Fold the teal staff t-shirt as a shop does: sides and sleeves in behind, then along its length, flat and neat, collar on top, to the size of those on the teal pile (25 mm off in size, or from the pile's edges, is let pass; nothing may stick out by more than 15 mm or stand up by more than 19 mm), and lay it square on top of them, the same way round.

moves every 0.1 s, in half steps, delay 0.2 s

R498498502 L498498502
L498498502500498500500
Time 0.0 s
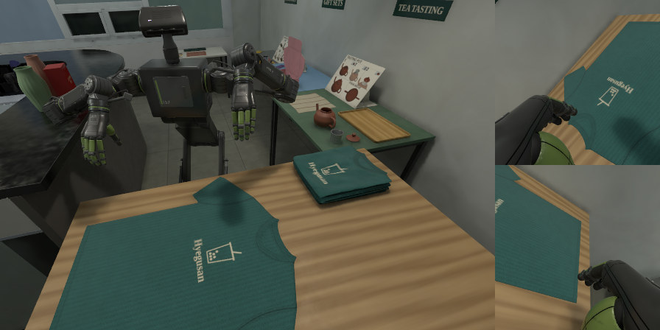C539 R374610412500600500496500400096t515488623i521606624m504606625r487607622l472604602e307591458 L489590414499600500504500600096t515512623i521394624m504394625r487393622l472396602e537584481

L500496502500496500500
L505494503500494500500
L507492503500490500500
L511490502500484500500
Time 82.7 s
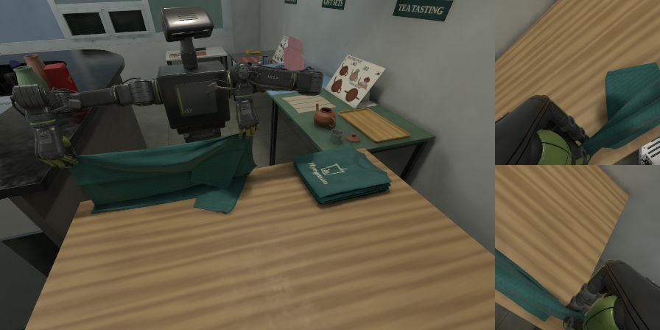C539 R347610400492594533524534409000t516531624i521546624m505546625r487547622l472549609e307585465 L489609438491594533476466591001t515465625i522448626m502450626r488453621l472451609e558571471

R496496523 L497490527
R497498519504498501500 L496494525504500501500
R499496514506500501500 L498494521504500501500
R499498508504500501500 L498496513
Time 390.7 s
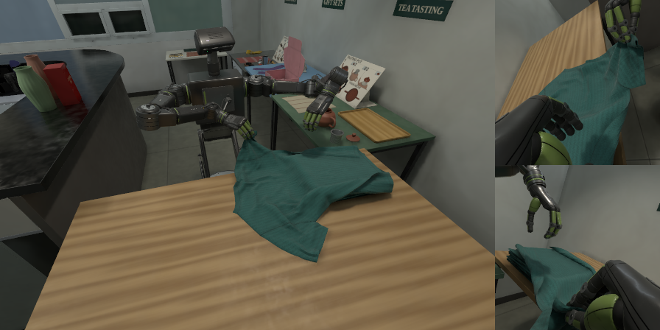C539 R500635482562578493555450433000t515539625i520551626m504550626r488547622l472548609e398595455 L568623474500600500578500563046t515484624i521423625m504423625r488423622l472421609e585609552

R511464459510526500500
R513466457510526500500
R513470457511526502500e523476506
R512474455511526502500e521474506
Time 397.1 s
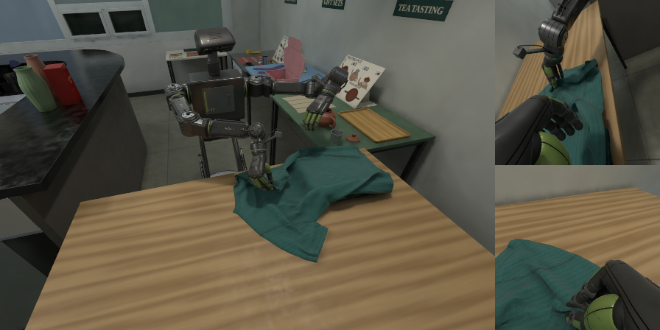C539 R517653406548586481451508413000t515539625i520551626m504550626r488547622l472548609e433611462 L568623474500600500578500563046t515484624i521423625m504423625r488423622l472421609e585609552

R484518489517492495500
R484514491516494497500
R482512493514496498500
R489506498
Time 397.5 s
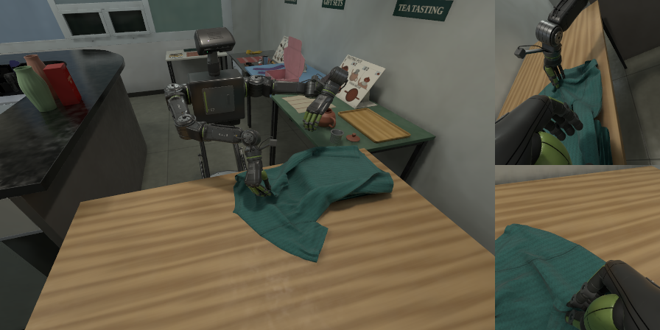C539 R514657404551586495456521413000t515539625i520551626m504550626r488547622l472548609e430613461 L568623474500600500578500563046t515484624i521423625m504423625r488423622l472421609e585609552

R494500501502498500500
R498496502
hold
hold
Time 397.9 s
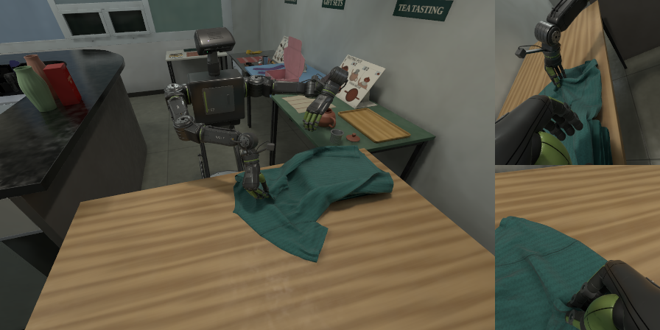C539 R513658403552586499458525413000t515539625i520551626m504550626r488547622l472548609e429614460 L568623474500600500578500563046t515484624i521423625m504423625r488423622l472421609e585609552

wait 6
R498496502501498504500l500501500
R500496502501498508500t501512495i500494498m500501499r499505500l499505500
R500496500502498510500t500498498i501506500m500510500r500512500l498514501
R498496500502498510500t500490499i500513499m500514500r500516501l499515501
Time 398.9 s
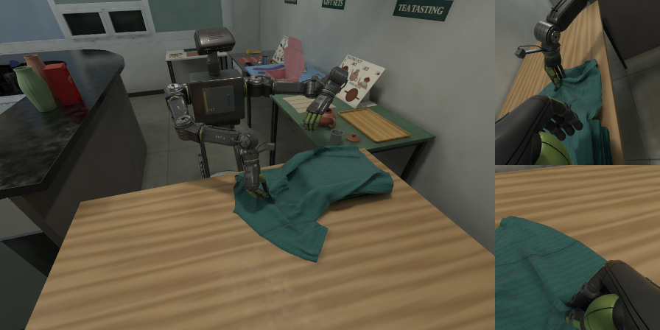C539 R513658404550587500458524412000t515539625i520551626m504550625r488547622l472549609e431613461 L568623474500600500578500563046t515484624i521423625m504423625r488423622l472421609e585609552

Rt500488500i500509498r501510500l501512500
R496496501i500510499m500507500r500508500
Rt500497500l501504499
Ri500503501
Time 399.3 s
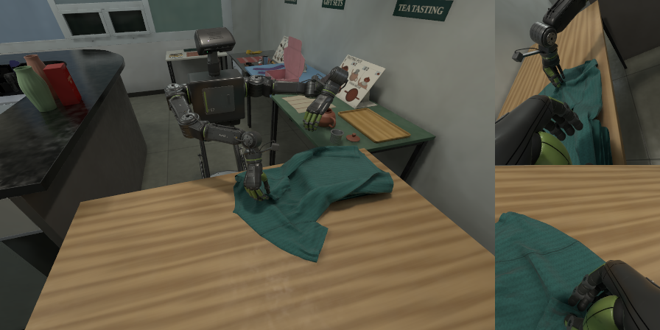C539 R513658403545589501457522412018t515529624i521561625m504563625r488562622l472565610e434612462 L568623474500600500578500563046t515484624i521423625m504423625r488423622l472421609e585609552

hold
hold
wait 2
R494482501497494505500t500498500i500502500m500503500r500502500l500502500 L492492501
R490464500496490511500t500488500i500511500m500512500r500510500l500511500 L486488500
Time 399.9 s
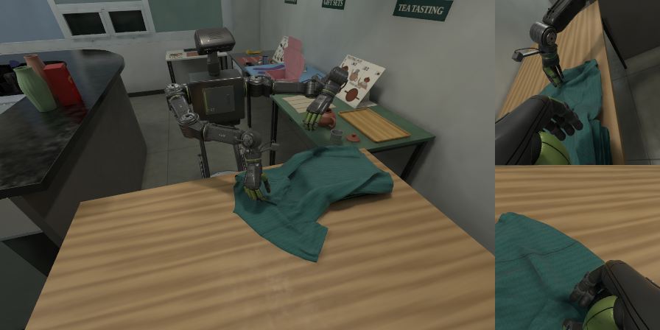C539 R513658403545589501457522412022t515528624i521565625m504565625r487566622l472568609e434612462 L568623474500600500578500563046t515484624i521423625m504423625r488423622l472421609e585609552

R486454500494488513500t500489500i500511500l500511500 L482484499500498498500
R484452503494484513500r500508500 L480484500
R480448502496482511500e484466493 L478484500500498500500e501500496
R476446502499480508500 L476482500e501490494
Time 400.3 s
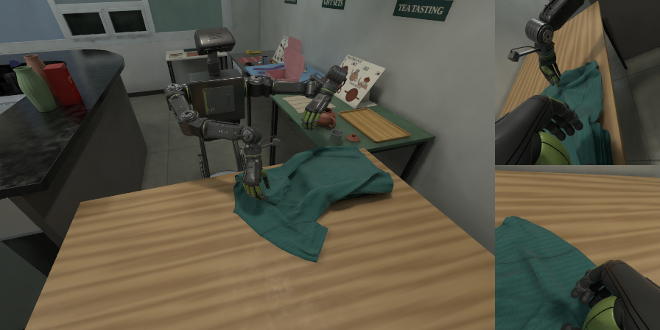C539 R511651403538593501463516409042t515519624i521575626m504576625r487575622l472578609e433607462 L566620474501600500577500563046t515484624i521423625m504423625r488423622l472421609e585609551

R470444503501478506500 L473480499500498500500
R465444506501476506500 L471480499
R459442509501474506500 L469480499500496500500
R456440514501474504500 L469480499
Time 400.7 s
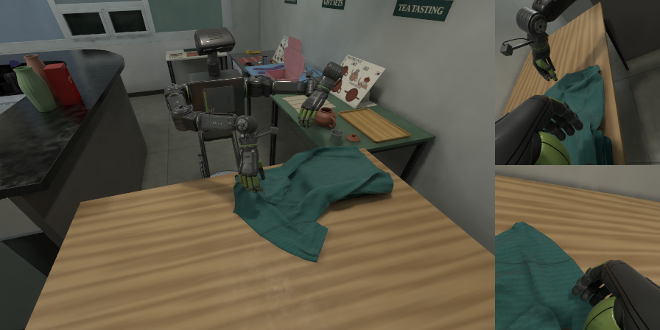C539 R506639404531595506477513404045t515517624i521577626m504577625r487577622l472579609e426600459 L561617473500600500576500564046t515484624i521423625m504423625r488423622l472421609e585607549

R448440517501474504500 L469480499500498500500
R445440522501472504500e441472490 L467480500500498500500
R441438525501472504500e438472495 L465482500500496500500
R440438527501472504500e437476499 L465482500
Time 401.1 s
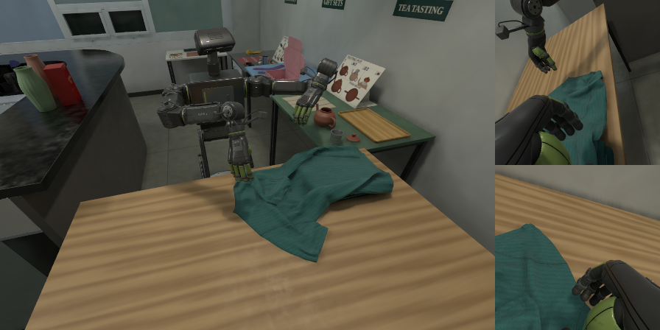C539 R495627407526596512496513401045t515517624i521577626m504577625r487577622l472579609e413595456 L554613473500600500575500566046t515484624i521423625m504423625r488423622l472421609e584606547

R438442527501472504500 L465482500500498500500
R436440528501472504500 L464482500500496500500
R436442530501474504500 L464484500
R438444529500474502500 L464484500498498500500
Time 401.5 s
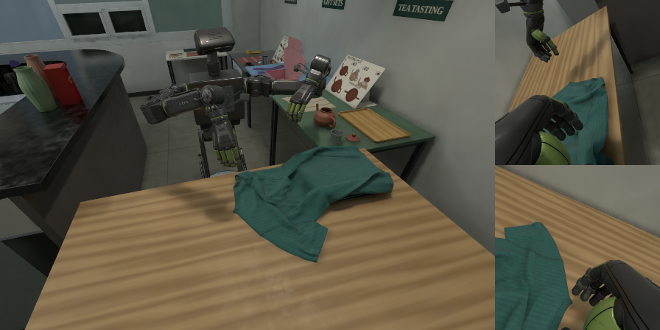C539 R482614412520597516517513402045t515517624i521577626m504577625r487577622l472579609e399590456 L547609473500600500574500568046t515484624i521423625m504423625r488423622l472421609e584605543

R440444529500474502500 L464484500498498500500
R440446529501474504500 L464484500500496500500
R440448529501474504500 L464486500
R441450531500474502500 L464488500500498500500
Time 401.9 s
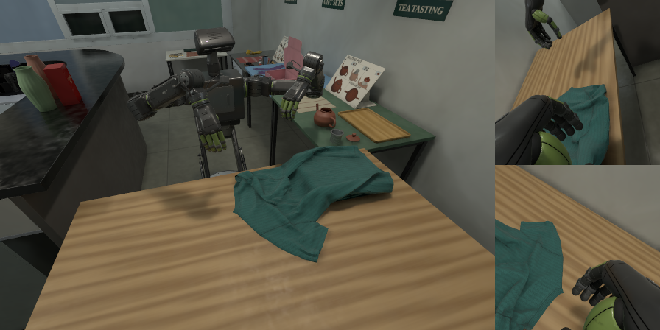C539 R469602419514597520536514408045t515517624i521577626m504577625r487577622l472579609e388587458 L539606472500600500572500569046t515484624i521423625m504423625r488423622l472421609e583604540

R441452531500476502500 L465488500500496500500
R442452531500478502500 L465488500
R445456532500478502500e468482514 L467488500500498500500
R447460532501480504500 L469490499500498500500
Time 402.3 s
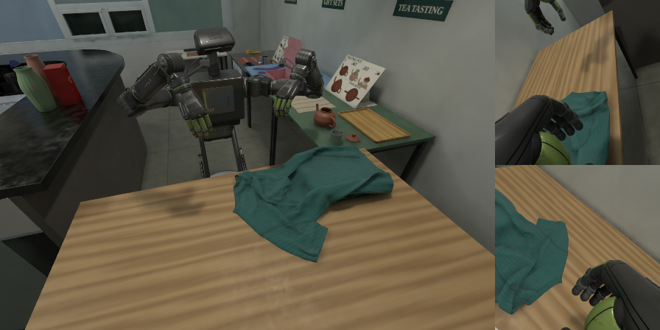C539 R455591425508597521552514416045t515517624i521577626m504577625r487577622l472579609e380584460 L532604472500600500570500571046t515484624i521423625m504423625r488423622l472421609e581602536

R450462529501482504500 L470492501500498500500
R452464529500482502500 L472492501500498500500
R454468529502484502500e475484517 L474492501
R458472526502484502500e473478519 L476492500498498500500
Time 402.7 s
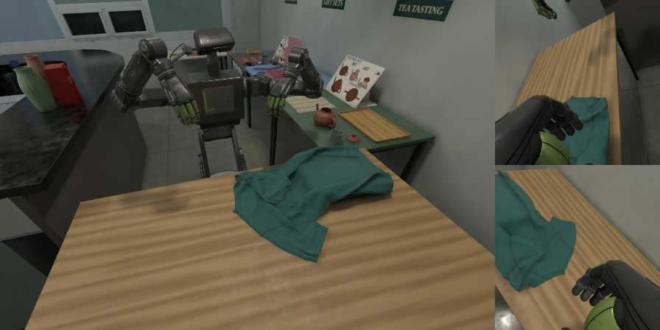C539 R444583432502597522564516425045t515517624i521577626m504577625r487577622l472579609e374581463 L525602472500600500569499572046t515484624i521423625m504423625r488423622l472421609e580601532

R463474523500486502500e478482516 L480494502
R469476520500490500500e482488513 L482496501500498500500
R482486511500494500500e488492510 L490498502
hold
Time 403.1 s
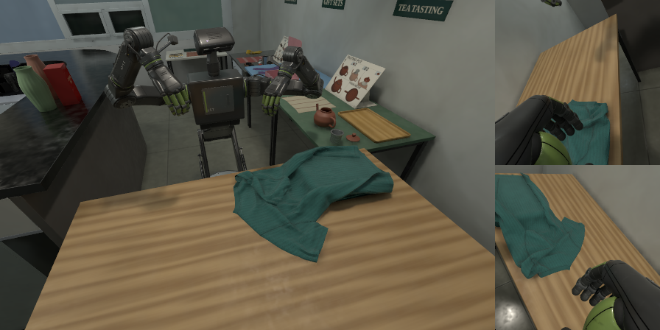C539 R435577437499597523572517433045t515517624i521577626m504577625r487577622l472579609e368577467 L520601471500600500568500573046t515484624i521423625m504423625r488423622l472421609e579600529

hold
hold
L498498502
R499498504
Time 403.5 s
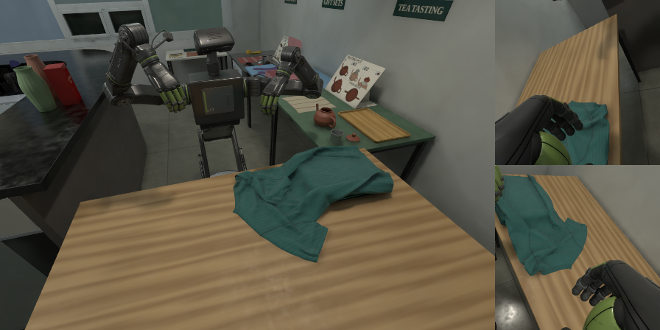C539 R434576437498597523573517434045t515517624i521577626m504577625r487577622l472579609e368577468 L520601471500600500568500573046t515484624i521423625m504423625r488423622l472421609e579600529

R499494504 L498494502
R498482502e500484500 L498482502e500480502
R498466502e500468500 L498466502e500464502
R498454502e502456500 L498452502e500456498
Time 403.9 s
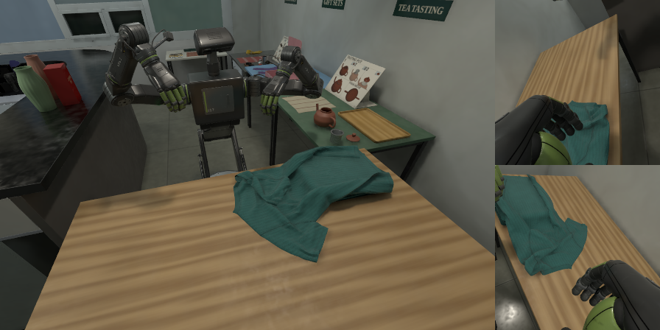C539 R434575437498597523573517434045t515517624i521577626m504577625r487577622l472579609e368575468 L520600471500600500568500573046t515484624i521423625m504423625r488423622l472421609e579598529

R498450502e506454499 L500448502e497454496
R500452502e506456499 L500452502e497456496
R500456502e504460499 L498458502e500460498
R498460502e500462500 L498460502e500462498
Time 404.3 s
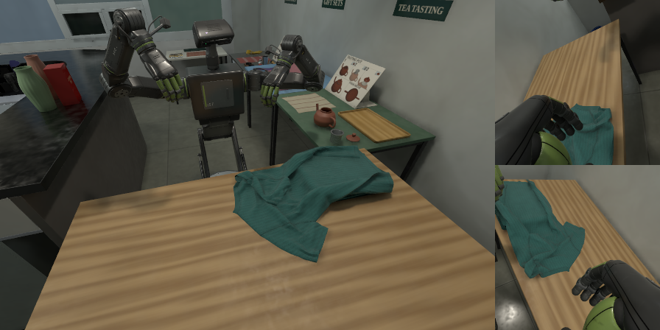C539 R434564437498597523573517434045t515517624i521577626m504577625r487577622l472579609e369565468 L520589471500600500568500573046t515484624i521423625m504423625r488423622l472421609e578588529

R498462502e498462500 L498462502e500464500
R498466502e498464498 L498466502e502464502
R498474502e496472499 L500476502e503470506
Re496486499 L500490502
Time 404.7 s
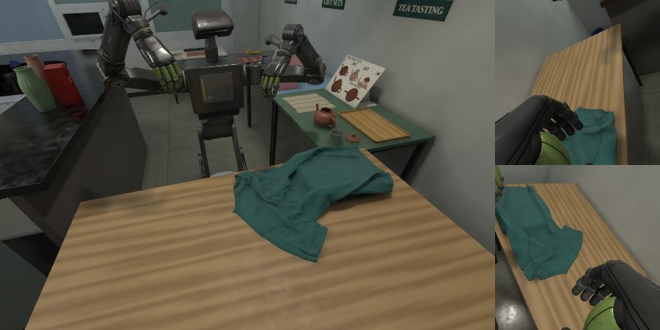C539 R434556437498597523573517434045t515517624i521577626m504577625r487577622l472579609e369557468 L519581471500600500568500573046t515484624i521423625m504423625r488423622l472421609e578580529

hold
hold
hold
hold
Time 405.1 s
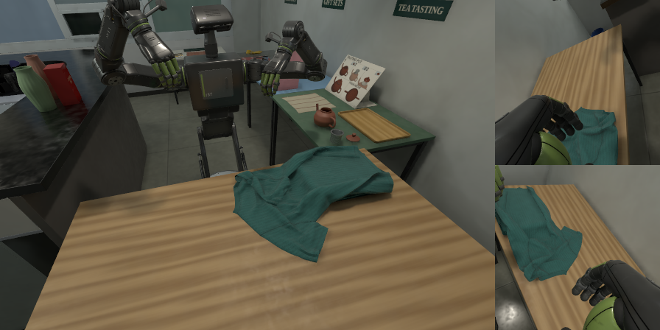C539 R434555437498597523573517434045t515517624i521577626m504577625r487577622l472579609e368555468 L520580471500600500568500573046t515484624i521423625m504423625r488423622l472421609e579578530

L498496502 B501500502
B507503509
B517508522
R506500497 B528513536
B536518548
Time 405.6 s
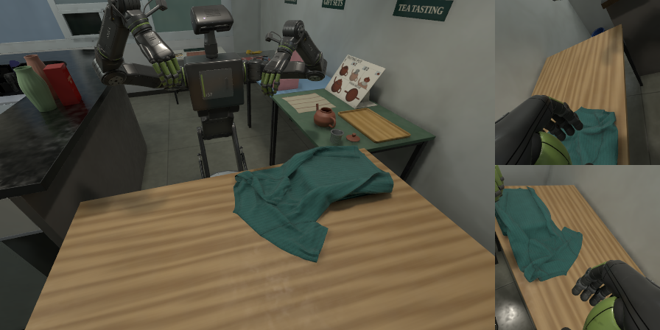C539 R436555436498597523574516435045t515517624i521577626m504577625r487577622l472579609e373555462 L521580472501600500567500575046t515484624i521423625m504423625r488423622l472421609e582578531

B543522557
B548525564
B551527568
B551527569
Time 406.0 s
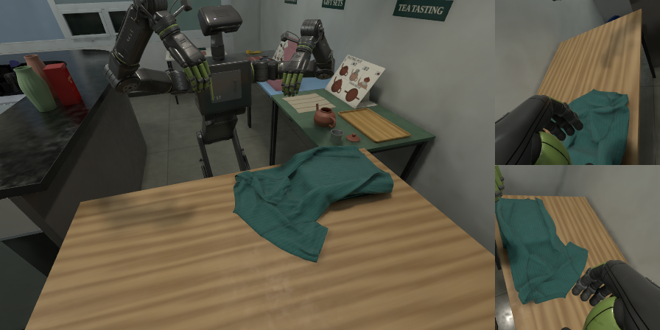C539 R469555421494597523583517447045t515517624i521577626m504577625r487577622l472579609e404555435 L548580469500600500554500584046t515484624i521423625m504423625r488423622l472421609e598578539

B550527568
B547525564
B542522556
B535517547
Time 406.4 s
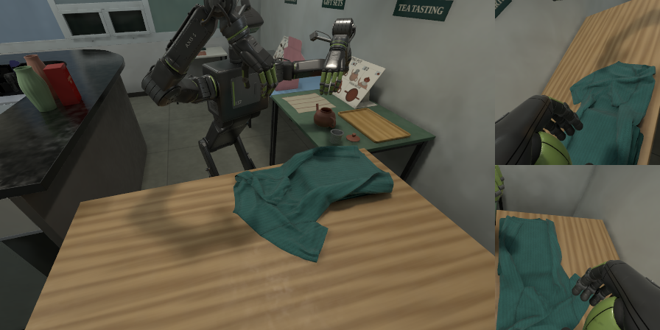C539 R515555410490597521593517466045t515517624i521577626m504577625r487577622l472579609e448555411 L582580473500600500535500594046t515484624i521423625m504423625r488423622l472421609e617578552

B526513535
B516508522
B507503509
hold
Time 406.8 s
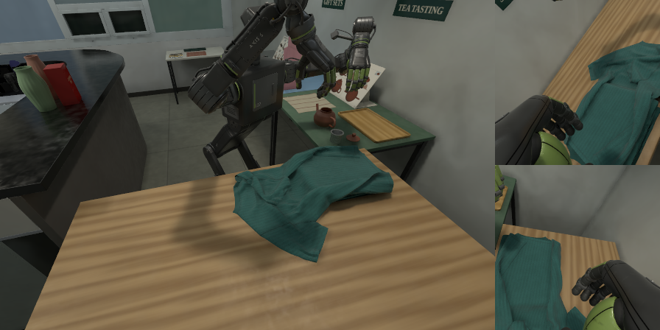C539 R546555408486597519596518479045t515517624i521577626m504577625r487577622l472579609e473555401 L603580480500600500523500597046t515484624i521423625m504423625r488423622l472421609e625577561

hold
hold
hold
hold
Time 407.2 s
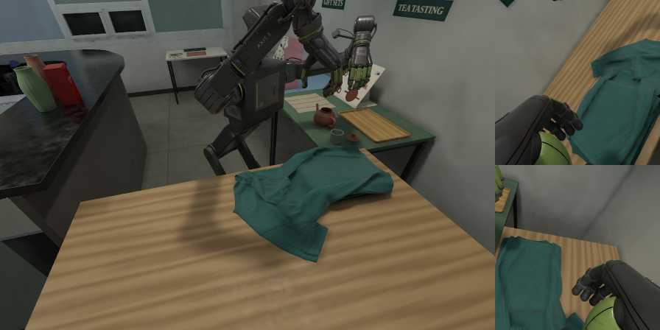C539 R545555408487597519596517479045t515517624i521577626m504577625r487577622l472579609e474555401 L602580481500600500522500598046t515484624i521423625m504423625r488423622l472421609e625578561

hold
hold
hold
hold
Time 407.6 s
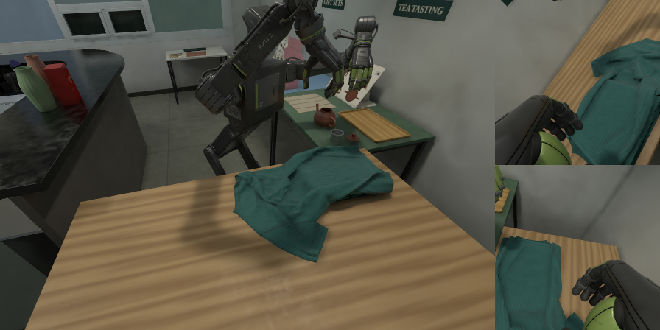C539 R547555408487597519596517479045t515517624i521577626m504577625r487577622l472579609e474555401 L604580480500600500522500598046t515484624i521423625m504423625r488423622l472421609e626578561

B500500499
B499502490
B498504474
B497507457
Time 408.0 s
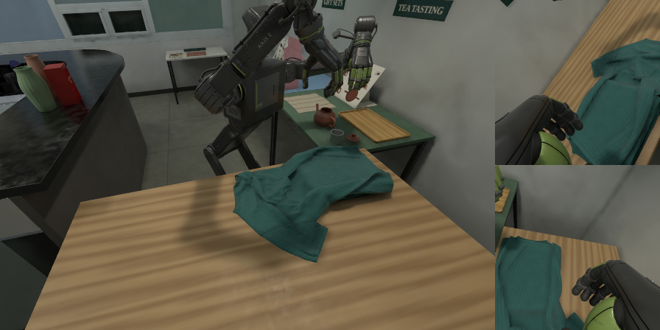C539 R546555408487597519596517479045t515517624i521577626m504577625r487577622l472579609e473555402 L603580480500600500522500597046t515484624i521423625m504423625r488423622l472421609e626578560

B496510445
B496511439
B496511438
B496509444
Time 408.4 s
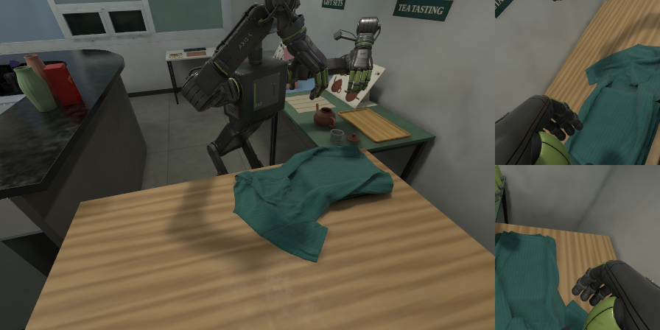C539 R531555406490597521592517466045t515517624i521577626m504577625r487577622l472579609e456555411 L598580469500600500536500593046t515484624i521423625m504423625r488423622l472421609e632578543

B497507455
B498505470
B499502487
hold
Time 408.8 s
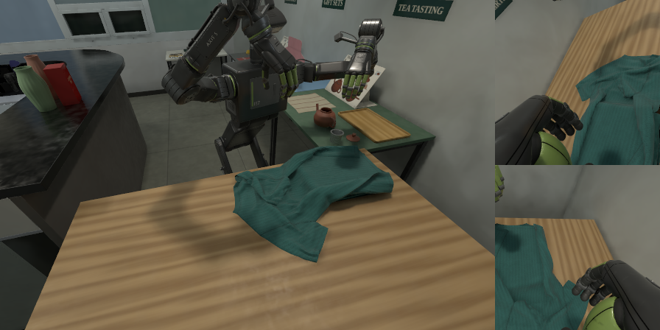C539 R515555407493597522586517452045t515517624i521577626m504577625r487577622l472579609e443555422 L591580459500600500550500587046t515484624i521423625m504423625r488423622l472421609e636578528

hold
hold
hold
hold
